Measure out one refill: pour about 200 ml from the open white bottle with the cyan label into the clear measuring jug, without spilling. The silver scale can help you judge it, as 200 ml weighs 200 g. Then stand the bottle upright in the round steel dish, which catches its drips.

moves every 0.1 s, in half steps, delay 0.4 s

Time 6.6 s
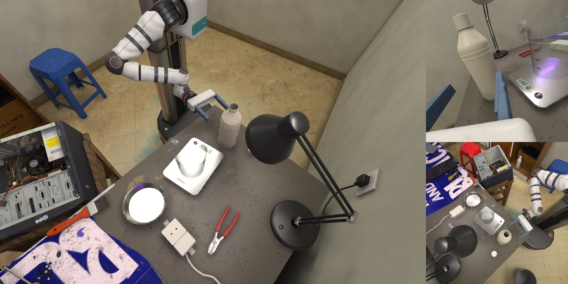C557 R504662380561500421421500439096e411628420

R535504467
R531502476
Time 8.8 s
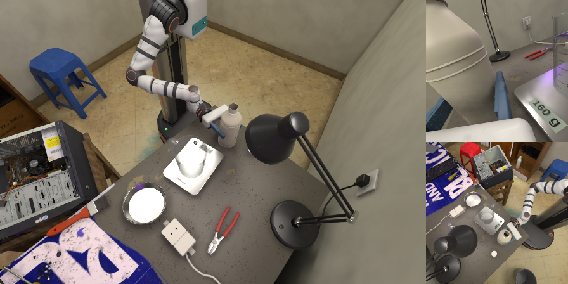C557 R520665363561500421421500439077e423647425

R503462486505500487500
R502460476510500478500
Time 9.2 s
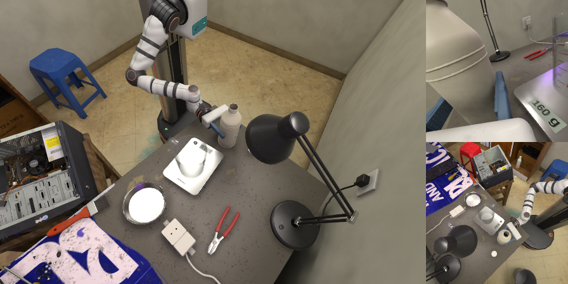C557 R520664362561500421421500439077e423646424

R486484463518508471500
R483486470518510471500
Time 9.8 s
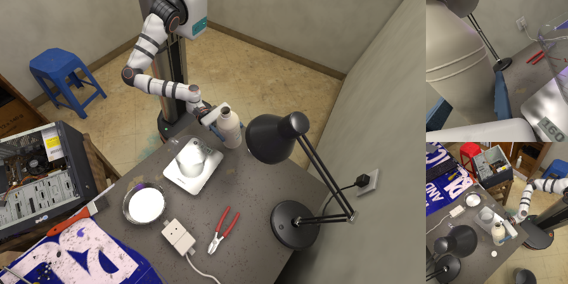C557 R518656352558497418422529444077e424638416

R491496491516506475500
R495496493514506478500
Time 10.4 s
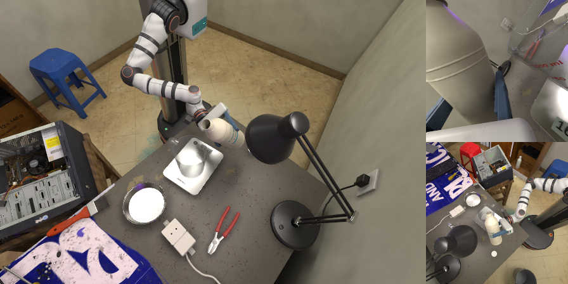C557 R514654345549499413432563462077e425636414

hold
R501496503501500498500
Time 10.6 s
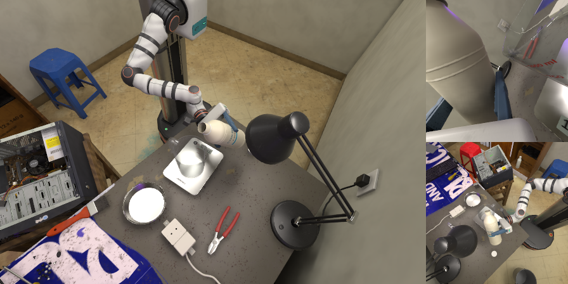C557 R513654345546500411436569466077e425636414

hold
hold
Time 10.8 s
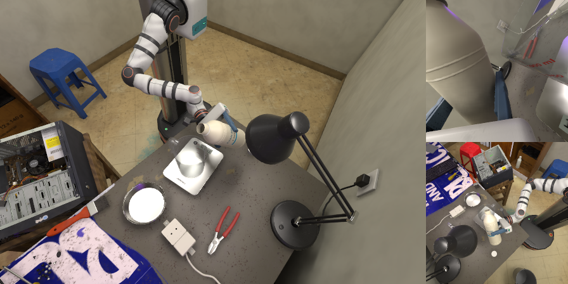C557 R513654344546500411436570467077e425636414

hold
hold
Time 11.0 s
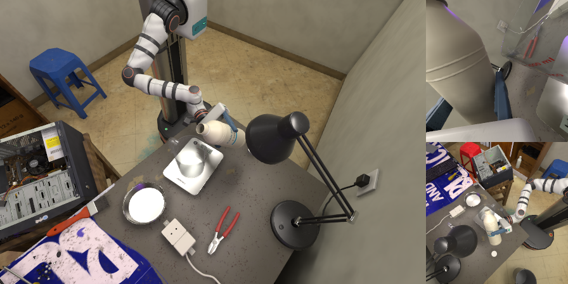C557 R513654344546500411437571467077e425636414

R498496503
hold
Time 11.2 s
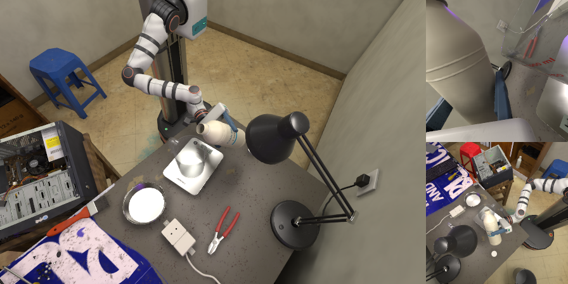C557 R513654344546500411437571468077e425636414

R498496503
hold
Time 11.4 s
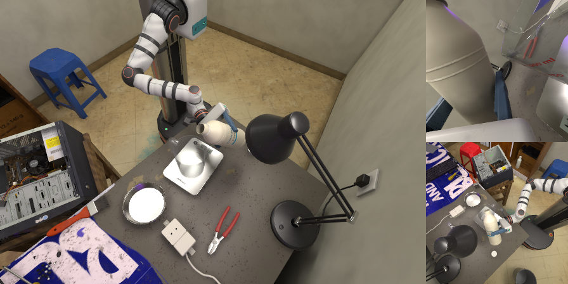C557 R513654344546500411437571468077e425636414

hold
hold
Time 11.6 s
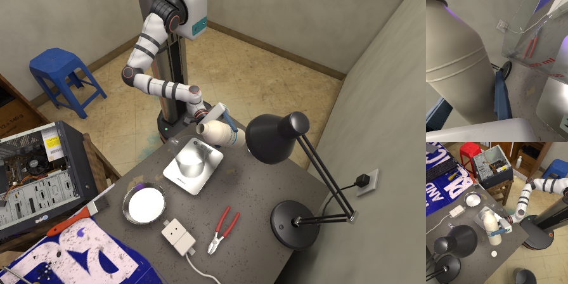C557 R513654344546500411437571468077e425636414

R513500510507500483500
R525502516515500469500
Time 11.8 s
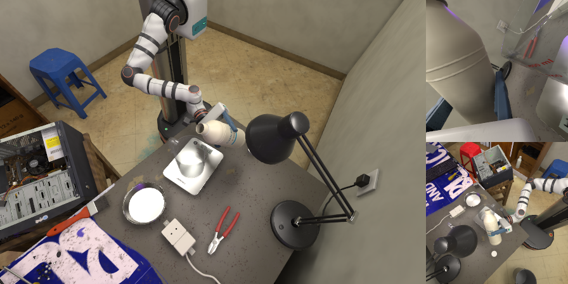C557 R513654344546500411437571468077e425635413

R529500518516500468500
R527496517518498469500
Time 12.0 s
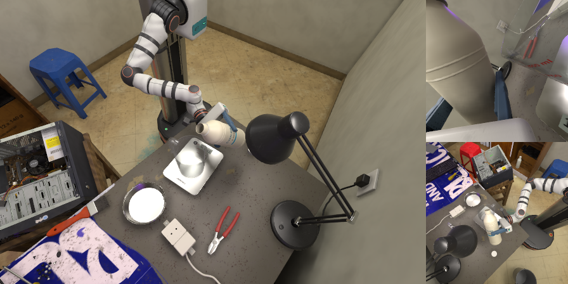C557 R513654344546500411437571468077e425635413

R523492515518498467500
R520490513516500468500
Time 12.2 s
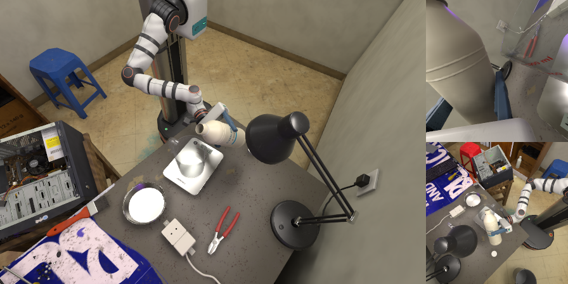C557 R514654345546500411441574469077e426637414

R518488512514500471500
R515488511511500476500
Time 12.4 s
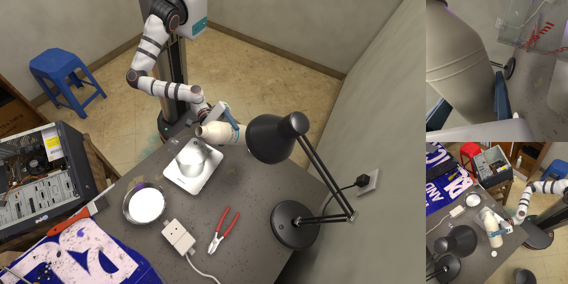C557 R517655347546500411450583474077e428642417

R510488508510500483500
R505492507507500488500
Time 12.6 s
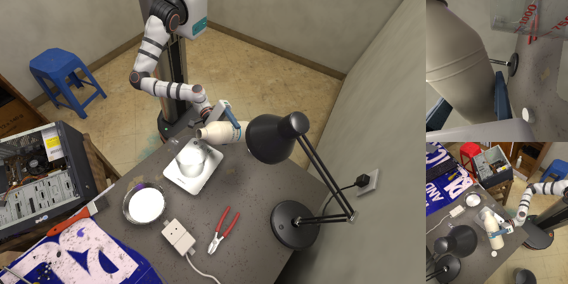C557 R520654348546500411461590480077e430644418

R502494505
R501494503499500497500
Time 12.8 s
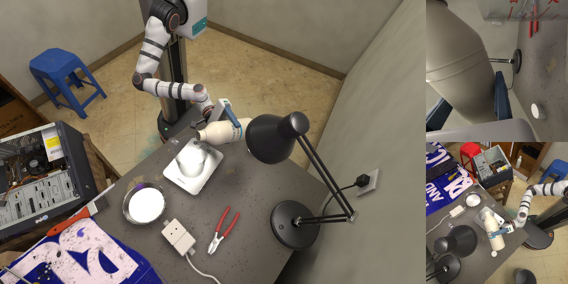C557 R522653349546500411471595485077e432646419

hold
hold
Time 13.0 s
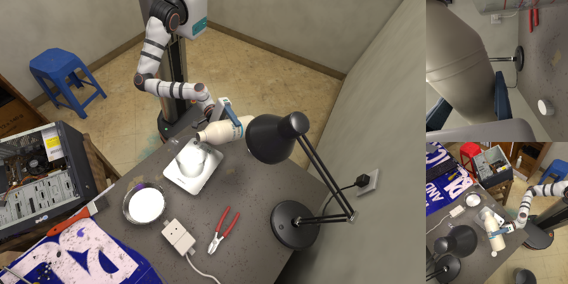C557 R523652350546500411478597489077e433647419

R501496503502500497500
R503494504504500493500
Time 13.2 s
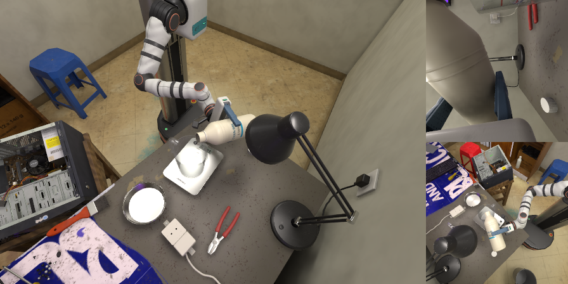C557 R523652350546500411480598490077e433647419

R504492505505500491500
R503490506503500490500
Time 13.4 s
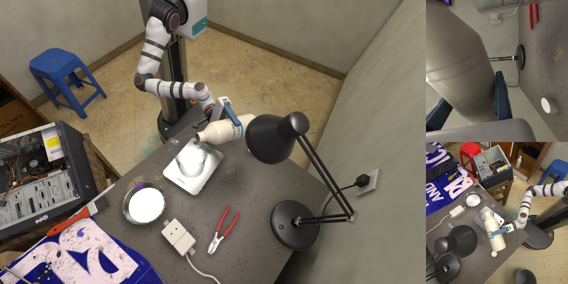C557 R523652350546500411481598490077e433647419

R502490505502500492500
R503492504503500495500
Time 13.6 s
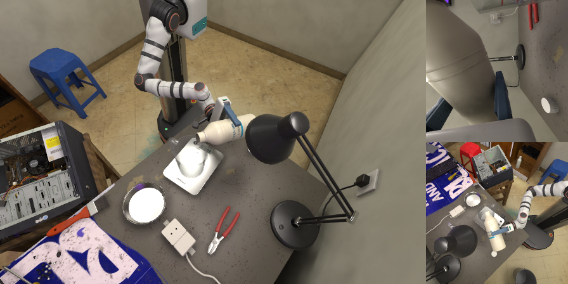C557 R523652350546500411482598491077e433647419

R501494503502500497500
hold
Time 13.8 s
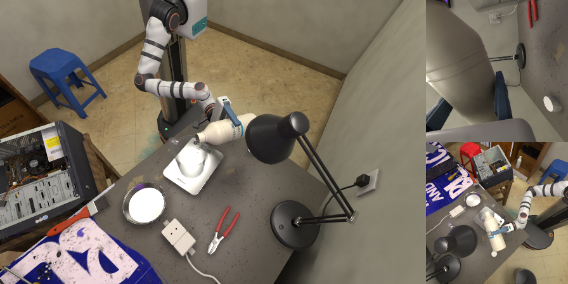C557 R524651350546500411485599493077e434647419

hold
R501496503
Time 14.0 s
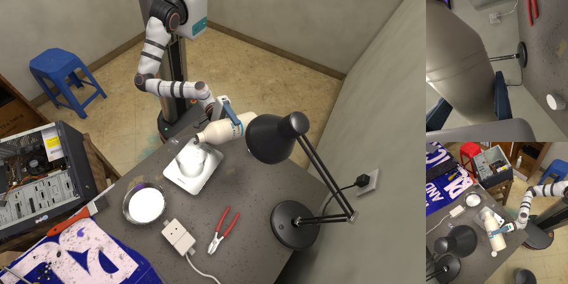C557 R524651350546500411488599494077e434647419

hold
hold
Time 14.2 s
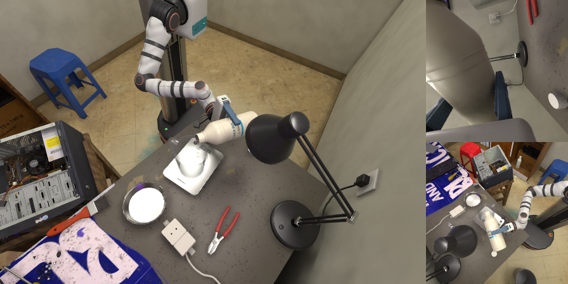C557 R524650350546500411489599495077e434647419

hold
hold
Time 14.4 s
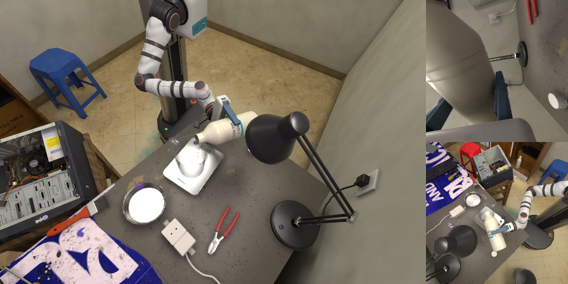C557 R524650350546500411489599495077e434647419

hold
hold
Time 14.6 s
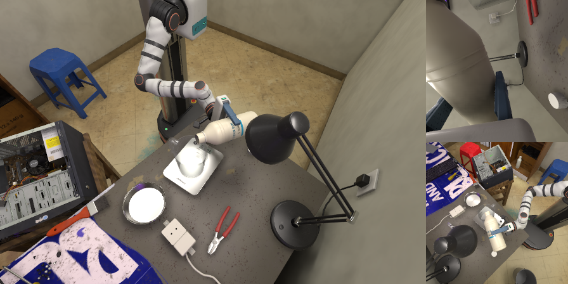C557 R524650350546500411489599495077e434647419

hold
hold
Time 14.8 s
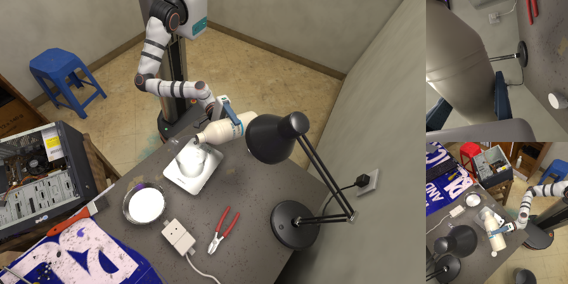C557 R524650350546500411489599495077e434647419

hold
R501494503502500497500
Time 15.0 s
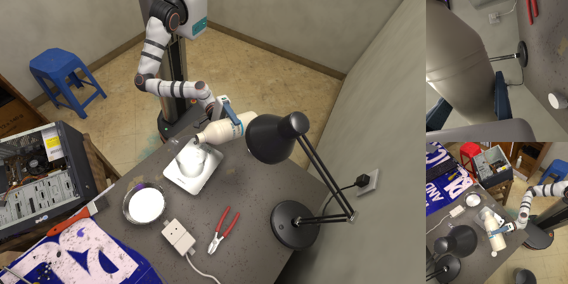C557 R524650350546500411489599495077e434647419

R503492504504500493500
R502490505502500492500
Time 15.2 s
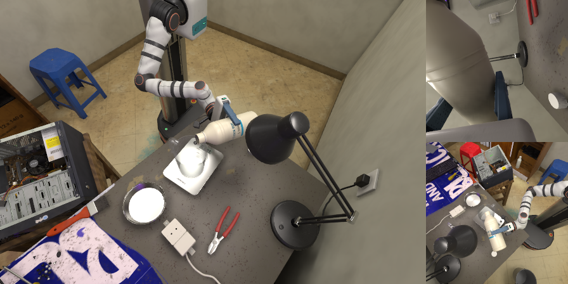C557 R524650350546500411489599495077e434647419

R502490505502500492500
R503490504502500492500
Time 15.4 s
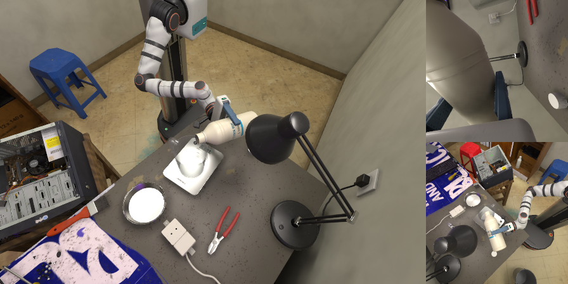C557 R524650350546500411489599495077e434647419

R501490503503500495500
R501494503502500497500
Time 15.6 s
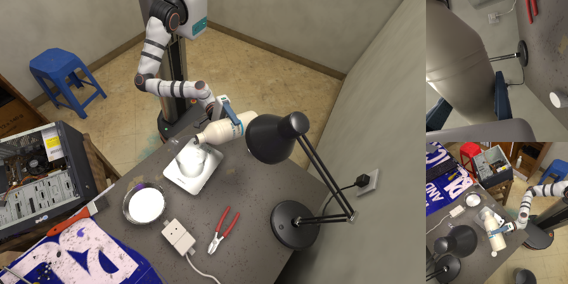C557 R524650350546501411491600496077e434647418

hold
hold
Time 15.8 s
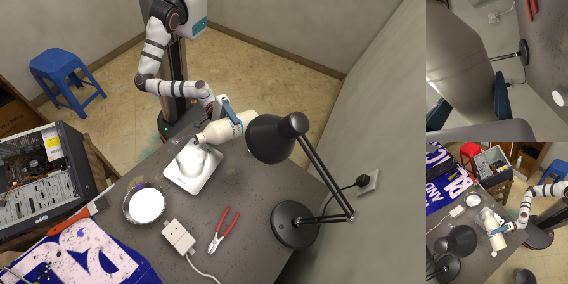C557 R525649351546500411494600497077e434647418

hold
hold
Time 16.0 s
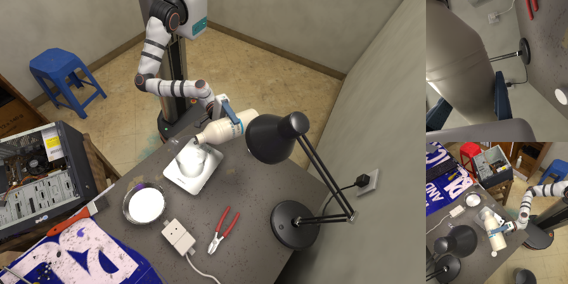C557 R525649351546500411496600498077e434647418

hold
hold
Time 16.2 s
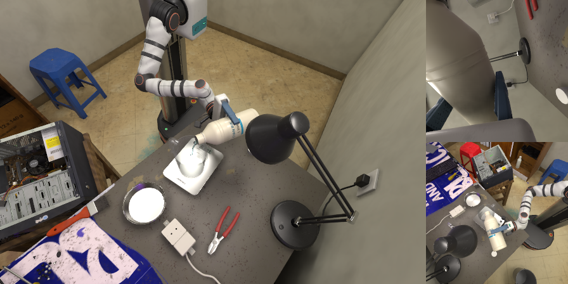C557 R525649351546500411497600499077e434647418

hold
hold
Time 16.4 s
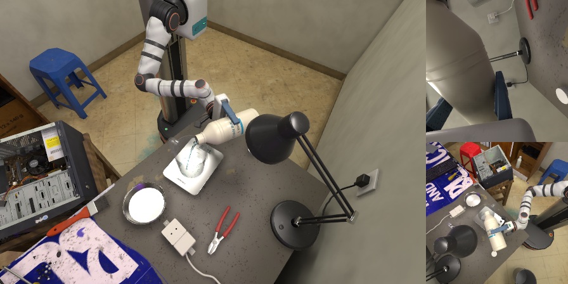C557 R525648351546500411497600499077e434647418

hold
hold
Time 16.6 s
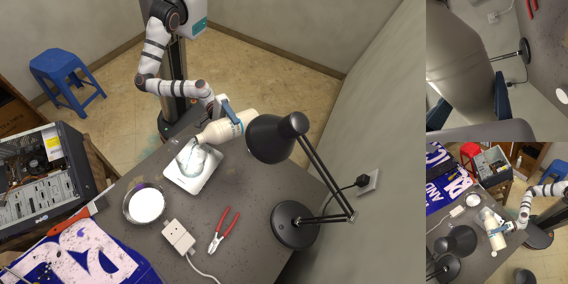C557 R525648351546500411497600499077e434647418

hold
hold
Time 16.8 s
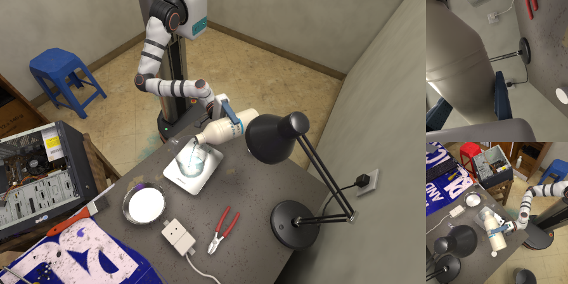C557 R525649351546500411497600499077e434647418

R500492504501500498500
R500490504503500495500
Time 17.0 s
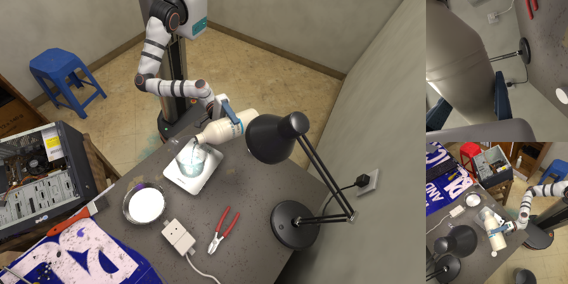C557 R525649351546500411497600499077e434647418

R501490503501500494500
R501490503501500494500
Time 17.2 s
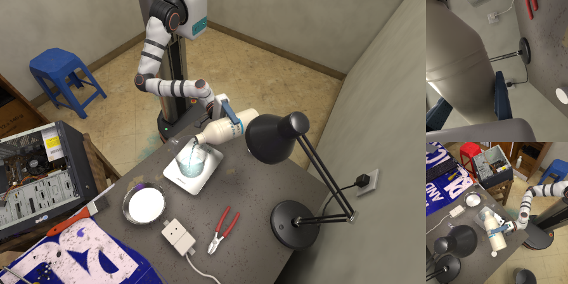C557 R525649351546500411497600499077e434647418

R501492503
hold
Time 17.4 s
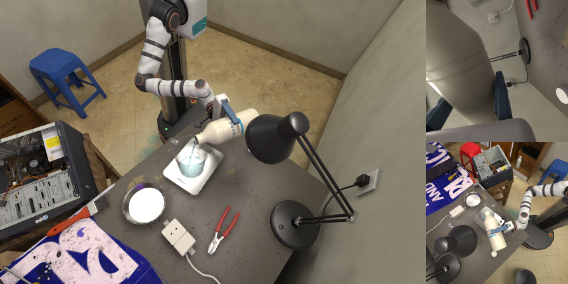C557 R525648351546500411498600499077e434646418

hold
hold
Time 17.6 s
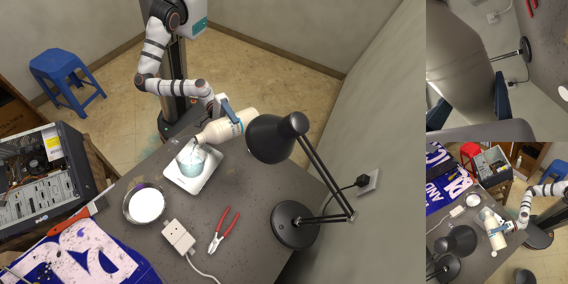C557 R525647351546500411500600500077e434646418

hold
hold
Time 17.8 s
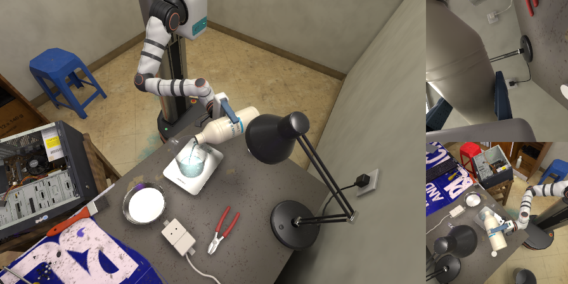C557 R525647351546500411502600501077e434646417

hold
hold
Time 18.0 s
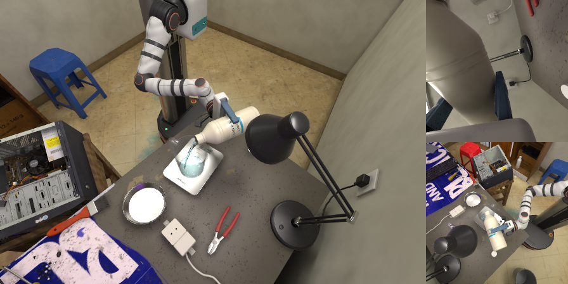C557 R525647351546500411502600501077e434646417

hold
hold
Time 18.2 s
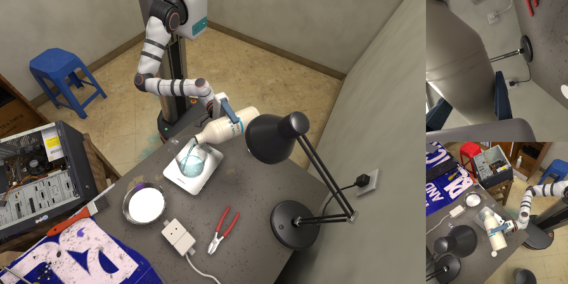C557 R525647351546500411502600501077e434646417

hold
hold
